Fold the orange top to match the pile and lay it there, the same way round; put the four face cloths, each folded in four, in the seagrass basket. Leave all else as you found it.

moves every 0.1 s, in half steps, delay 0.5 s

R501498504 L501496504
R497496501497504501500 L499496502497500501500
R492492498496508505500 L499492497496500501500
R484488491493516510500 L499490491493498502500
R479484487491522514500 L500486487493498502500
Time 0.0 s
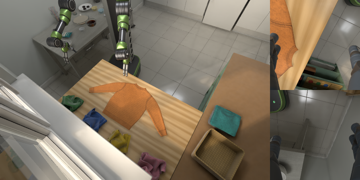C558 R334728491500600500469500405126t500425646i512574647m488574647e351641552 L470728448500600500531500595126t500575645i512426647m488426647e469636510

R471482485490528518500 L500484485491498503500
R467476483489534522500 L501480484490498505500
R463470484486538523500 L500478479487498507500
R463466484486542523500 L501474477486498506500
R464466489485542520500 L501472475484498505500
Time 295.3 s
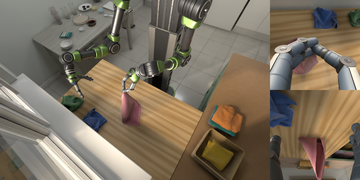C558 R398705386539591490524500597126t500424646i512574647m488574647e443679463 L470690370443570458435492576000t500502640i512497643m488494645e572689433

hold
hold
hold
hold
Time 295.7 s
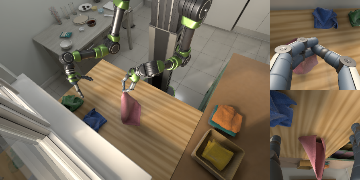C558 R398705387539591490524500597126t500424646i512574647m488574647e443679463 L470690370443570458435492576000t500502640i512497643m488494645e572689433

hold
hold
hold
hold
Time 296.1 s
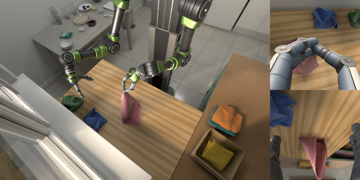C558 R398705386539591490524500597126t500424646i512574647m488574647e443679463 L470690370443570458435492576000t500502640i512497643m488494645e572689433

hold
hold
hold
hold
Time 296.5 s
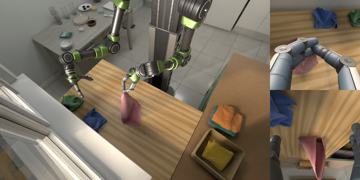C558 R398705387539591490524500597126t500424646i512574647m488574647e443679463 L470690370443570458435492576000t500502640i512497643m488494645e572689433

hold
hold
hold
hold
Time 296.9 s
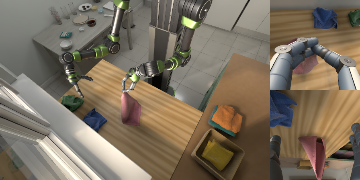C558 R398705387539591490524500597126t500424646i512574647m488574647e443679463 L470690370443570458435492576000t500502640i512497643m488494645e572689433

hold
hold
hold
hold
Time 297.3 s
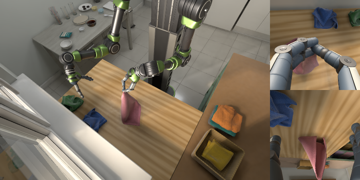C558 R398705387539591490524500597126t500424646i512574647m488574647e443679463 L470690370443570458435492576000t500502640i512497643m488494645e572689433

hold
hold
hold
hold
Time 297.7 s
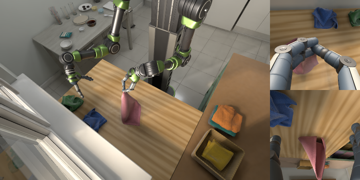C558 R398705387539591490524500597126t500424646i512574647m488574647e443679463 L470690370443570458435492576000t500502640i512497643m488494645e572689433

hold
hold
hold
hold
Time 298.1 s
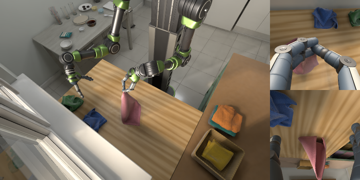C558 R398705387539591490524500597126t500424646i512574647m488574647e443679463 L470690370443570458435492576000t500502640i512497643m488494645e572689433

hold
hold
hold
hold
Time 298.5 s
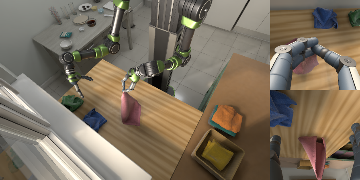C558 R398705387539591490524500597126t500424646i512574647m488574647e443679463 L470690370443570458435492576000t500502640i512497643m488494645e572689433

hold
hold
hold
hold
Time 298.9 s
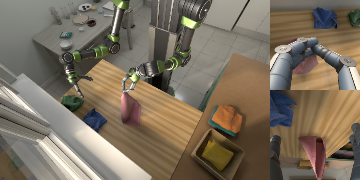C558 R398705387539591490524500597126t500424646i512574647m488574647e443679463 L470690370443570458435492576000t500502640i512497643m488494645e572689433

hold
hold
hold
hold
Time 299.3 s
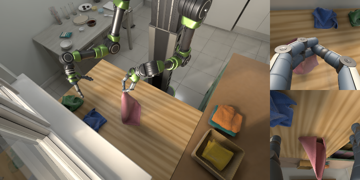C558 R398705387539591490524500597126t500424646i512574647m488574647e443679463 L470690370443570458435492576000t500502640i512497643m488494645e572689433

hold
hold
hold
hold
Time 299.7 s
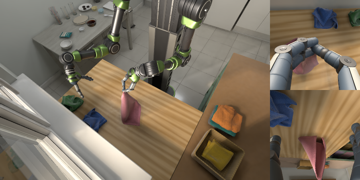C558 R398705387539591490524500597126t500424646i512574647m488574647e443679463 L470690370443570458435492576000t500502640i512497643m488494645e572689433

L504494501498502499500
L504488499494504500500
L507482498491506501500
L508476496489506501500
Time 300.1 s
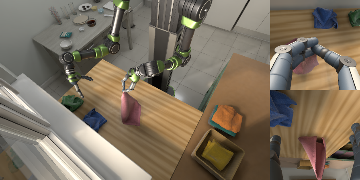C558 R398705387539591490524500597126t500424646i512574647m488574647e443679463 L470690370443570458435492576000t500502640i512497643m488494645e572689433

L509474497487506500500
L509470497485508500500
L511470497485508502500
L512468495485510502500m500513494
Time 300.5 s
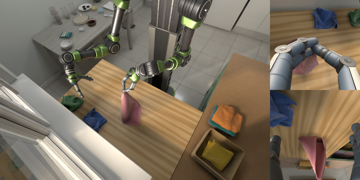C558 R398705387539591490524500597126t500424646i512574647m488574647e443679463 L470689370442569457436494577000t500502640i512497643m488494645e571689432

L512470495485508502500
L510470495485508502500i500510495
L510470495485508502500t500489494
L510470495487510502500
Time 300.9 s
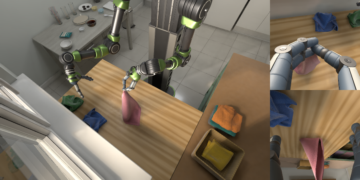C558 R398705387539591490524500597126t500424646i512574647m488574647e443679463 L471685369440566455439499579000t500502640i512497643m488494645e571689432

L509472497487510500500
L509472497487508500500
L509478497489506501500
L507482498491504501500
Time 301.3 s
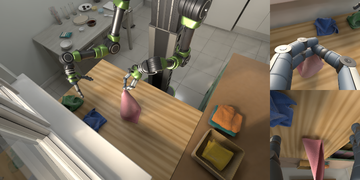C558 R398705387539591490524500597126t500424646i512574647m488574647e443679463 L472680368437561452443506582000t500502640i512497643m488494645e571689432

L506488500
hold
hold
hold
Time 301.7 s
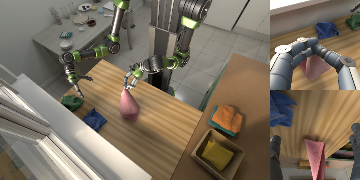C558 R398705386539591490524500597126t500424646i512574647m488574647e443679463 L474675367434557451447512584000t500502640i512497643m488494645e570689431

hold
hold
hold
hold
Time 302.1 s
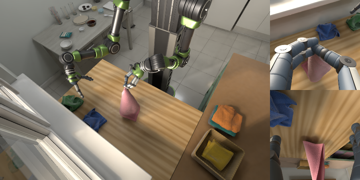C558 R398705387539591490524500597126t500424646i512574647m488574647e443679463 L474673366433556450449514585000t500502640i512497643m488494645e569689431

hold
hold
hold
hold
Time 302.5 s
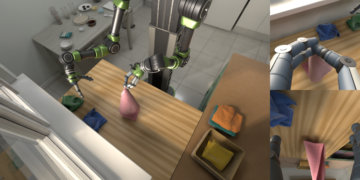C558 R398705386539591490524500597126t500424646i512574647m488574647e443679463 L474673366433556450448514585000t500502640i512497643m488494645e569689431

hold
hold
hold
hold
hold
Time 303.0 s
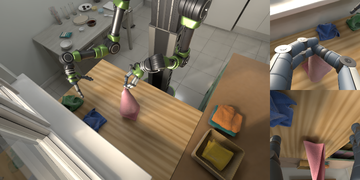C558 R398705387539591490524500597126t500424646i512574647m488574647e443679463 L474673366433556450448514585000t500502640i512497643m488494645e569689431

R504498501497496503500t500502500i500499500m500499500
R506498502494492505500
R508496502491488508500t500505501i500496501m500496501
R508496502491484510500t500502500i500497500m500497500
R510496503488480513500t500503501i500498501m500497501
R512498502485478514500t500510503i500493502m500492502
R515498500483474515500t500503499i500497499m500497499
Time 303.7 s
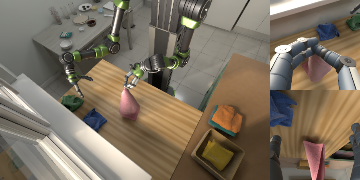C558 R398705386539592490523501597126t500426646i512573647m488573647e443679463 L474673366433556450448514585000t500502640i512497643m488494645e569689431

R516498501482472517500i500499498m500498499
R518496502479470519500t500498497i500500498m500499498
R520498502479470519500t500502499i500498499m500497499
R522498503479468519500t500504500i500496500m500496500
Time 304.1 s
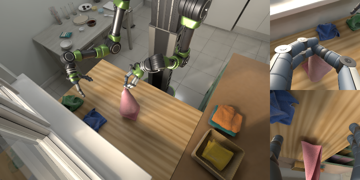C558 R399704387534593488513508599124t500429647i512570648m488570647e445680464 L474673366433556450448514585000t500502640i512497643m488494645e569689431

R523498501479468519500t500505500i500495500m500495500
R525498500479468519500t500505500i500495500m500496500
R525498500479470519500t500504500i500496500m500495500
R525498500479470519500t500505500i500496500m500496500
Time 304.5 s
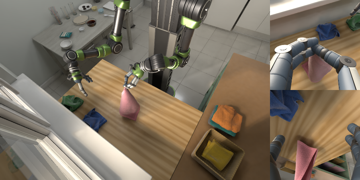C558 R402704386527595483496519598116t500433646i512567647m488565647e447681467 L474673366433556450448514585000t500502640i512497643m488494645e569689431

R527498500479470519500
R527496500479468519500t500511501i500491501m500491501
R529498501479468519500t500505500i500495500m500495500
R527498500479468519500t500504500i500496500m500496500
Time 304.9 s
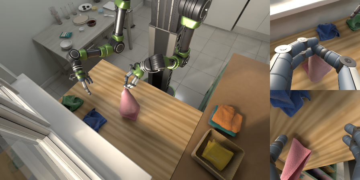C558 R405704386520595476476528593105t500439646i512561647m488560647e451683469 L474673366433556450448514585000t500502640i512497643m488494645e569689431

R530498499479468519500t500503499i500497499m500496499
R530498499479470519500i500496500m500497500
R530498499479470519500t500504500i500496500m500495500
R532498499479470519500t500503500i500495500
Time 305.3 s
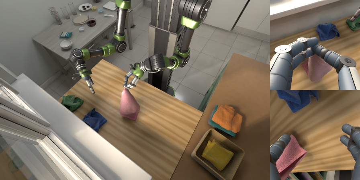C558 R409704386515594468456535583091t500446646i512555647m488554647e454685472 L474673366433556450448514585000t500502640i512497643m488494645e569689431

R532500499481468519500t500506500m500495500
R532498498479468519500t500503500m500497500
R532498499479468519500t500503500i500498500
R534498498480468517500t500510500i500491500m500492500
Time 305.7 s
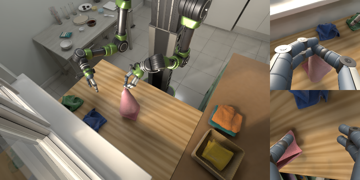C558 R414704385511591460438538569083t500450645i512551647m488549646e458686475 L474673366433556450448514585000t500502640i512497643m488494645e569689431

R534498500481468519500t500505500i500495500m500495500
R534498498479470519500t500504500i500495500m500495500
R534500498479470519500t500504500i500497500m500497500
R537500497479470519500t500511498i500491499m500492499
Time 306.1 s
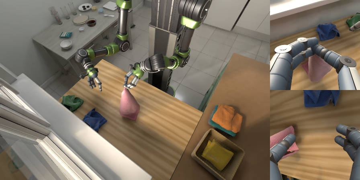C558 R418704384509587451423537552074t500455645i512547647m488545647e460687477 L474673366433556450448514585000t500502640i512497643m488494645e569689431

R539498497479468519500t500504500i500495500m500495500
R541498496479468519500i500499500m500499500
R543498497479468519500t500504500i500497500m500496500
R545498495479468519500t500501500i500497500m500497500
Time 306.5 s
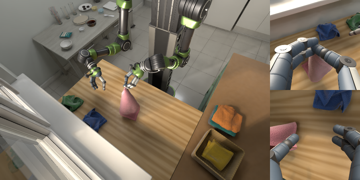C558 R424703384509582443412533533063t500461646i512541647m488540647e463687479 L474673366433556450448514585000t500502640i512497643m488494645e569689431

R548498494479468519500t500504500
R549498492479468519500t500511498i500491499m500491499
R550500493481470519500t500503500i500495500m500495500
R550500493481470519500i500495500
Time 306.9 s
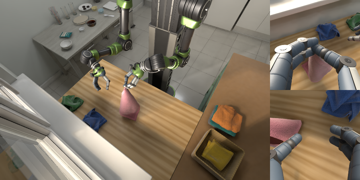C558 R430703383512576436404525513052t500466645i512536646m488535646e465688480 L474673366433556450448514585000t500502640i512497643m488494645e569689431

R552498493481470519500t500503500i500497500m500497500
R548498494480470517500t500511498i500493499m500493499
R545498495483472515500t500500501i500499500m500499500
R539498496485476514500t500504499i500495499m500495499
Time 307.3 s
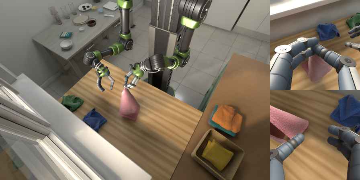C558 R438703381516569430401515492039t500474644i512530646m488529646e467688482 L474673366433556450448514585000t500502640i512497643m488494645e569689431

R537498495488480513500t500496502i500499501m500500501
R530498497489484509500t500502500i500499500m500499500
R524498497491486508500t500504499i500498500m500497500
R515498498t500499500i500500501m500500501
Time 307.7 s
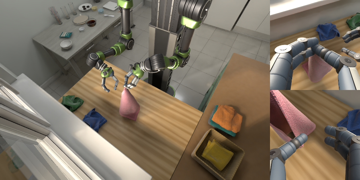C558 R446703380521563425403502475028t500479644i512525646m488524646e469688483 L474673366433556450448514585000t500502640i512497643m488494645e569689431

Ri500500501
R504500501t500496501
Rm500501500
hold
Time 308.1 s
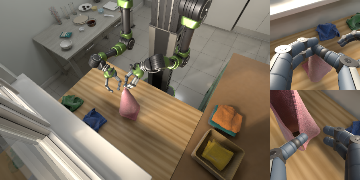C558 R452703379526559424407494464028t500478645i512523646m488523646e470688483 L474673366433556450448514585000t500502640i512497643m488494645e569689431

hold
hold
hold
R502498501
hold
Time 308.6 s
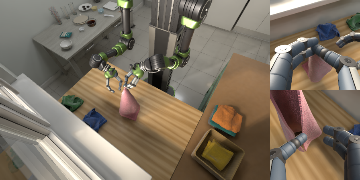C558 R453703379527559423408491461030t500476645i512523647m488523647e470688483 L474673366433556450448514585000t500502640i512497643m488494645e569689431

hold
R504498499
R508500496
R511500493
R513502492
R516502490
R518504489498502499500
R521506486
R521508486
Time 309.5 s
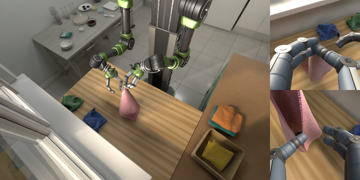C558 R454703378527559423408491461030t500476645i512523647m488523647e470688483 L474673366433556450448514585000t500502640i512497643m488494645e569689431

R522508484
R520510483500502500500
R521512481497504501500
R518512483497508501500
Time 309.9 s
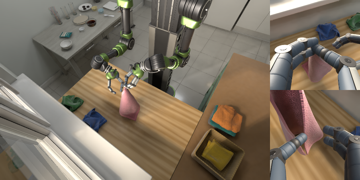C558 R456703376526558423408491462030t500476645i512523647m488523647e471688483 L474673366433556450448514585000t500502640i512497643m488494645e569689431

R517514485495508503500
R512516489495508503500
R508518494495508503500
R505518497493508502500
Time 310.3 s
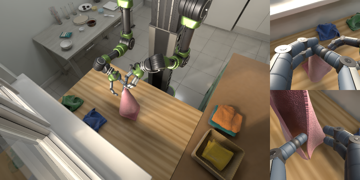C558 R460705373526558423408491463030t500476645i512523647m488523647e471688483 L474673366433556450448514585000t500502640i512497643m488494645e569689431

R502518501493508502500
R501518504493508502500
R501516504493508502500
R501516504493508502500
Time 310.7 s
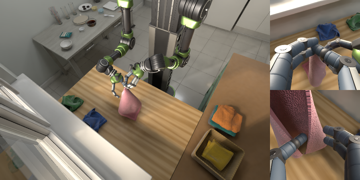C558 R462708370522556420406489467030t500476645i512523647m488523647e472689484 L474673366433556450448514585000t500502640i512497643m488494645e569689431

R501518504493508502500
R501518504493508502500
R501518504493508502500
R501518504493508502500
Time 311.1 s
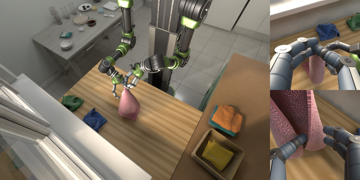C558 R462711370517554417405487472030t500476645i512523647m488523647e474689487 L474673366433556450448514585000t500502640i512497643m488494645e569689431

R501518504493506502500
R501518504493506502500
R500516506493506502500
R500516506493508502500
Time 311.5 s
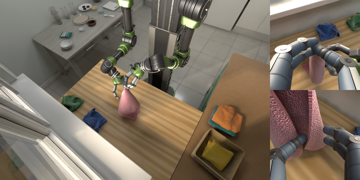C558 R462714370513551415404485477030t500476645i512523647m488523647e476689490 L474673366433556450448514585000t500502640i512497643m488494645e569689431

R500516506491508501500
R502516507491508501500
R500516506491506503500
R500516506492506504500
